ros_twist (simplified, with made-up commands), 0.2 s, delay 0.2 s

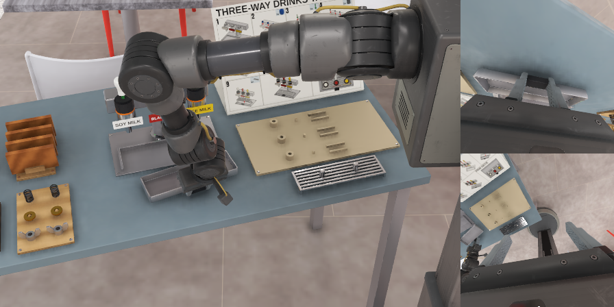R 457 -7 447, 0 0 -100, 0 -100 0, 110. L 273 581 11, 43 19 -88, -42 91 0, 39. Base. Camera -840 465 1131, 74 2 -67, 0 -100 -3

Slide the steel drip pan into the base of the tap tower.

right_twist: {linear: {x: 0.000, y: 0.000, z: 0.000}, angular: {x: 0.00, y: 0.00, z: 0.00}}
right_gripper: {position: 0.110}
left_twist: {linear: {x: -0.009, y: 0.101, z: 0.017}, angular: {x: 0.04, y: -0.01, z: -0.37}}
left_gripper: {position: 0.000}
cmd_vel: {linear: {x: 0.000, y: 0.000}, angular: {z: 0.00}}
